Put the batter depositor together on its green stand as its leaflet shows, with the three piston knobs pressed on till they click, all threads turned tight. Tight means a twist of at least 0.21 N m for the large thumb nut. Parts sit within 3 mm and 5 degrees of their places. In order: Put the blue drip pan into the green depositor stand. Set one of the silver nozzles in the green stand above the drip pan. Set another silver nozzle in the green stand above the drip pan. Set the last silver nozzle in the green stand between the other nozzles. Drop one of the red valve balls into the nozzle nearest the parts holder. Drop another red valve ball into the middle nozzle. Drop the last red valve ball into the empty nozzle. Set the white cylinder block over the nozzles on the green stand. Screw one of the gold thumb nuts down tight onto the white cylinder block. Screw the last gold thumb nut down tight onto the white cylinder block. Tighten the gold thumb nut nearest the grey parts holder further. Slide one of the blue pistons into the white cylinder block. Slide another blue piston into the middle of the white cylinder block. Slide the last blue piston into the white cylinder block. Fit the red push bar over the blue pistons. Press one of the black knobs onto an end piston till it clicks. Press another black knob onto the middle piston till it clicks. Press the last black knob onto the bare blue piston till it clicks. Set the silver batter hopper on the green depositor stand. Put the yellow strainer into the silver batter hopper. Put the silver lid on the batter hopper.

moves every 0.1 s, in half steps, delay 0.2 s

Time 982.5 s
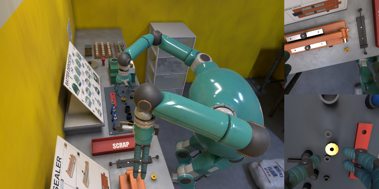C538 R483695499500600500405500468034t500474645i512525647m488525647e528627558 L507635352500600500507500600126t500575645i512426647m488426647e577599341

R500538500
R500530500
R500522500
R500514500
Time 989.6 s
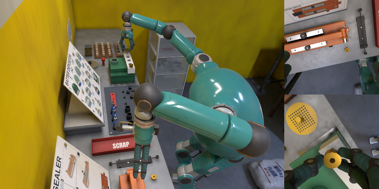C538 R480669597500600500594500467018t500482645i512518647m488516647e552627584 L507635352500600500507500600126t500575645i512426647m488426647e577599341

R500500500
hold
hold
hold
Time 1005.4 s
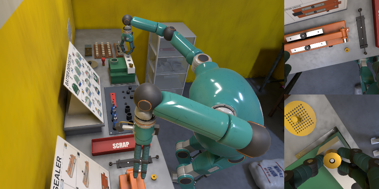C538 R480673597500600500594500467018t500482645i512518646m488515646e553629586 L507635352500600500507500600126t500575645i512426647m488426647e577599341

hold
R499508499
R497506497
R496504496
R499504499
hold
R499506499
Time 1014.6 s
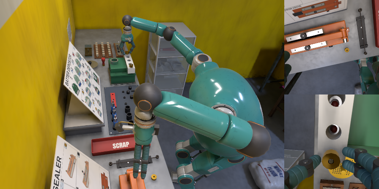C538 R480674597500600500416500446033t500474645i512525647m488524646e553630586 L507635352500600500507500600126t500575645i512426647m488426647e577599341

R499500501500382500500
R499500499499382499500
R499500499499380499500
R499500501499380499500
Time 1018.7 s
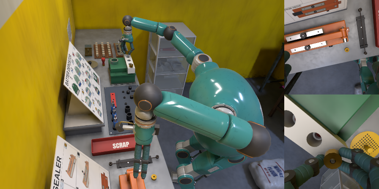C538 R481675597501600500431501573018t500483646i512519646m488516645e554629586 L507635352500600500507500600126t500575645i512426647m488426647e577599341

R489496500501618504500
R490496501503618503500
R491496502503618503500e496490496
R490496504503618503500
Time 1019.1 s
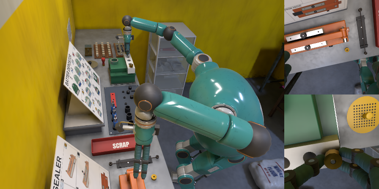C538 R481675596501600500512500599018t500483646i512519646m488516645e553630586 L507635352500600500507500600126t500575645i512426647m488426647e577599341

R491496505503618503500
R494496505503618503500
R495496507501610501500
R497496506501570501500
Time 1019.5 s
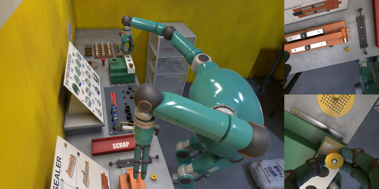C538 R480675596501600500584499554018t500485645i512521647m488518646e553629585 L507635352500600500507500600126t500575645i512426647m488426647e577599341

R498496504501526501500
hold
hold
R500496503t500510496i500491497m500495498
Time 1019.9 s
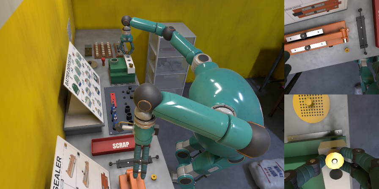C538 R480675596501600500599499515018t500485645i512521647m488518646e552629585 L507635352500600500507500600126t500575645i512426647m488426647e577599341

R500496500500496500500t500503499i500497499m500498500
R500496500500486500500t500499500i500501500m500501500
R500496500499472501500t500498500i500502500m500502500
R500496500499436501500t500497500i500503500m500504500e503494500
R501498499500400500500t500496500i500504500m500504500
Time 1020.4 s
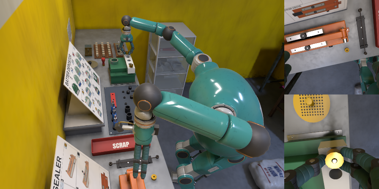C538 R480674596501600500598499521021t500483646i512523647m488519646e553629585 L507635352500600500507500600126t500575645i512426647m488426647e577599341

R501500499500384500500t500492500m500507501
R501502501499382499500i500500499m500507501
R500500500499380499500i500498500m500503501e499496499
R501500499500380500500i500498500m500499500
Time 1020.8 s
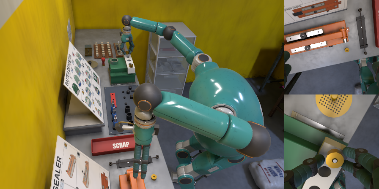C538 R480674596500600500559500581031t500477646i512527647m488525646e553629586 L507636352500600500507500600126t500575645i512426647m488426647e577599341

R503498500500382500500
R501500501499382499500
R501500501499382499500
R501500501499382499500m500499500
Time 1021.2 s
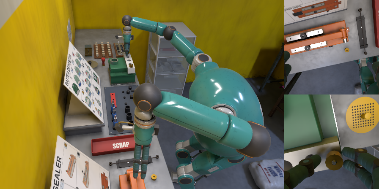C538 R480674596500600501474499597034t500474646i512525647m488525647e553629586 L507635352500600500507500600126t500575645i512426647m488426647e577599341

R501498501499380499500e503500500
R501500501499380499500
R501500501499382499500
R500500503499382499500e501498499
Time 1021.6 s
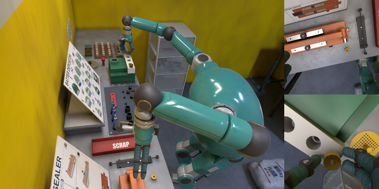C538 R480674596500600500408500540033t500474646i512525647m488525647e554630586 L507636352500600500507500600126t500575645i512426647m488426647e577599341

R500500503499380499500
R500498503499380499500
R499498501499382499500
R499500501497382500500
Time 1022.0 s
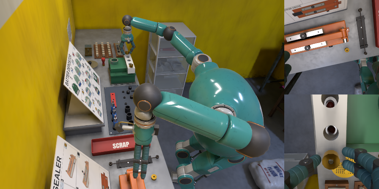C538 R481674597500600500411500454033t500474646i512525647m488524647e553630586 L507636352500600500507500600126t500575645i512426647m488426647e577599341

R500500500499382501500e500498503
R500500500500382500500
R499500501500380500500
R499502501499380499500
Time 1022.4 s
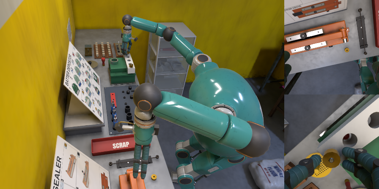C538 R480673597499600500479500402033t500474646i512525647m488524647e553630586 L507635352500600500507500600126t500575645i512426647m488426647e577599341

R497498500499380499500e496496496
R499500499500382500500
R499498499500382500500
R500500500499390499500
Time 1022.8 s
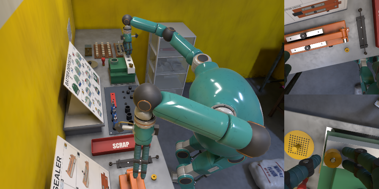C538 R480674597500600499563500423033t500474646i512525647m488524647e553630586 L507636352500600500507500600126t500575645i512426647m488426647e577599341

R499500499499430499500
R500500500500474500500
hold
hold
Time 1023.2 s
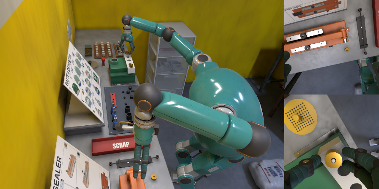C538 R480674597500600499597499475033t500474646i512525647m488524647e552631586 L507635352500600500507500600126t500575645i512426647m488426647e577599341

R500500500500502500500t500505500i500495500m500496500
Rt500506500m500495500
R500500500500504500500t500506500i500495500m500495500
Rt500506500i500495500m500495500
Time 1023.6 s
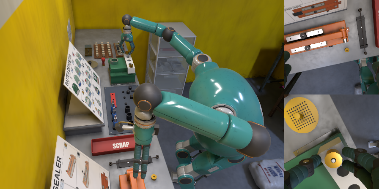C538 R480673597500600500597500475029t500477646i512522647m488523647e552631586 L507635352500600500507500600126t500575645i512426647m488426647e577599341

R500500500500504500500t500506500i500495500m500495500
R500500500500508500500t500501500i500499500m500499500
R500500500500516500500t500505497i500496498m500496498
R500502500500530500500t500510495i500492497m500492497
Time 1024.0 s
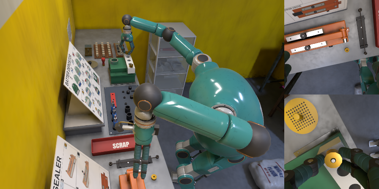C538 R480673597500600500596500472020t500482646i512519647m488519647e552631586 L507635352500600500507500600126t500575645i512426647m488426647e577599341

R500502500501564501500t500512495i500491497m500491497e501494501
R500500500501598501500t500509497i500494498m500494498
R500500500501614501500
R500500500500618500500i500494498
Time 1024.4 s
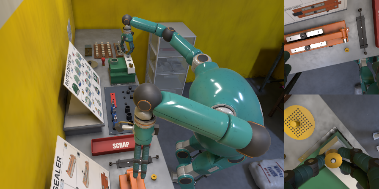C538 R480674597500600500580500440018t500483645i512518646m488518646e553630586 L507635352500600500507500600126t500575645i512426647m488426647e577599341

R501500499500618500500t500510496i500493497m500494498e503496500
R501500499501618501500t500511496i500492497m500493498
R500500497501618501500t500513495i500491497m500492497
R500500497501618501500
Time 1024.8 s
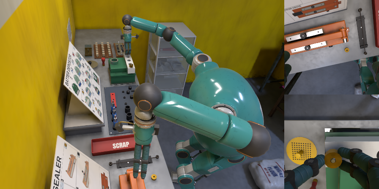C538 R481674597500600500505500400018t500483645i512517646m488518646e553630586 L507635352500600500507500600126t500575645i512426647m488426647e577598341

R500500497501618501500e500492500
R499500499501618501500m500493498
R497500497501618501500
R497500497501618501500
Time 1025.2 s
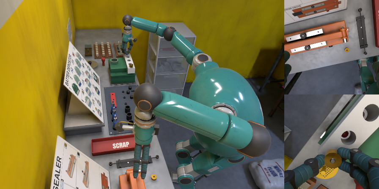C538 R481674597500600501426500433017t500483645i512517646m488517646e554630587 L507636352500600500507500600126t500575645i512426647m488426647e577599341

R497502497500618503500
R497502497500620503500e500494500
R496502498500620500500
R496502498500618500500
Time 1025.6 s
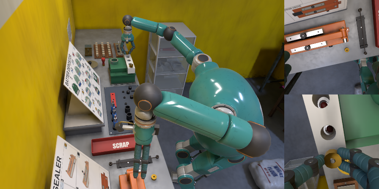C538 R481674597500600500401500515017t500483645i512517646m488517646e554629587 L507635352500600500507500600126t500575645i512426647m488426647e577599341

R496502498501618501500
R496502498501618501500
R494502500501618501500e497494497
R494502500501618501500
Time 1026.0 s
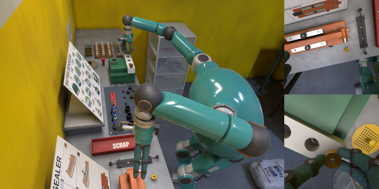C538 R481674596500600500449500586017t500483645i512517646m488517646e554630586 L507635352500600500507500600126t500575645i512426647m488426647e577599341

R496502501501618501500
R496502501501618501500
R496502501501618501500e496498498
R497502503500618500500
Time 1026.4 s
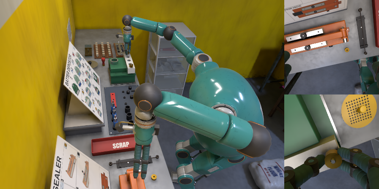C538 R480674596500600500534500594017t500483645i512517646m488518646e553629586 L507635352500600500507500600126t500575645i512426647m488426647e577599341

R497502503500620500500
R499502501503612500500e499496499
R499502501503570500500
R500502500500524500500
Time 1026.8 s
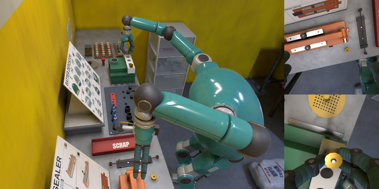C538 R480674596500600499594500534017t500484645i512518646m488518646e553628586 L507635352500600500507500600126t500575645i512426647m488426647e577599341

hold
hold
Rt500506498i500495499m500496499
R500502500500496500500t500500501i500499500m500499500
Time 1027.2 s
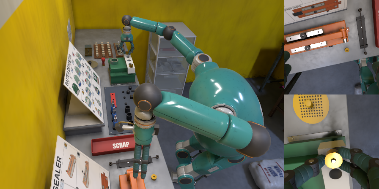C538 R480674597500600500599500514017t500484645i512518646m488518646e553628586 L507635352500600500507500600126t500575645i512426647m488426647e577599341

R500502500500488500500t500498500i500501500m500502500
R499502499500472500500t500497500i500503500m500503500
R499504499500436500500t500497499i500504500m500504500
R500502500499400499500t500494500i500505500m500506500
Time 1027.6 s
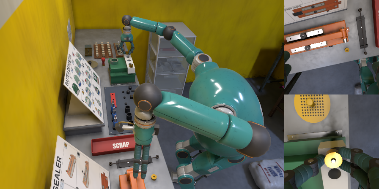C538 R480674596500600500597500524022t500481646i512520647m488520646e553628586 L507635352500600500507500600126t500575645i512426647m488426647e577599341

R501500499499384499500i500505500m500505500e503496500
R501500499499382499500t500496500i500502500m500502500
R501498499499382501500
R500500500497380500500
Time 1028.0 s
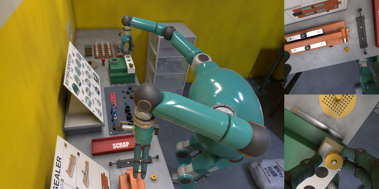C538 R480674596501600500550499587033t500476645i512525647m488525647e553628586 L507635352500600500507500600126t500575645i512426647m488426647e577598341

R501500501499380499500
R501502501500382500500e504496502
R503500500500382500500
R503498500499382499500
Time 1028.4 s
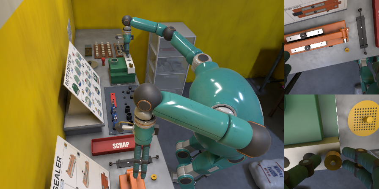C538 R480675596500600500464500593033t500475645i512525647m488525647e554629586 L507636352500600500507500600126t500575645i512426647m488426647e577599341

R501500501499380499500
R500502503499380499500
R500500503499382499500
R500500500499382499500e501496499
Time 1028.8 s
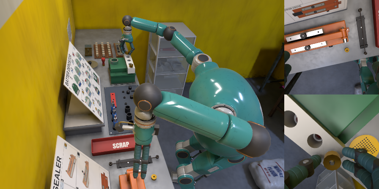C538 R481674597500600500405500530033t500475645i512525647m488525647e554630587 L507635352500600500507500600126t500575645i512426647m488426647e577599341

R500500500500380500500
R500500503500380500500
R500502503499382499500
R499502501499382499500
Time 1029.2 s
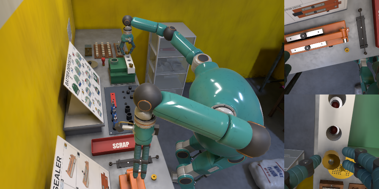C538 R481674597499600501417500445033t500475645i512525647m488525647e554630587 L507635352500600500507500600126t500575645i512426647m488426647e577599341

R497500500499382499500e497500497
R499500501499382499500
R499498499499380499500
R499500499500380500500
